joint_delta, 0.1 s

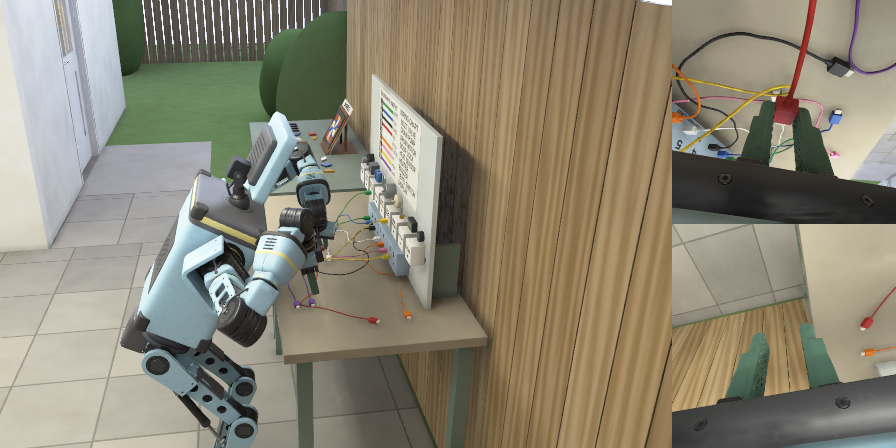R joints 148 84 -72 131 -65 114 -128, 320 -378 254, 21 0 -98, -1 100 0, 30. L joints 146 21 -106 120 -79 102 -17, 407 145 126, 16 47 -87, -94 34 1, 19. Torso joints 376. Base. Camera 145 -1975 1160, 13 90 -41, 99 -15 0

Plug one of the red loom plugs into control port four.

R500499500500500501501500 L517587481522418479323481 B500500500
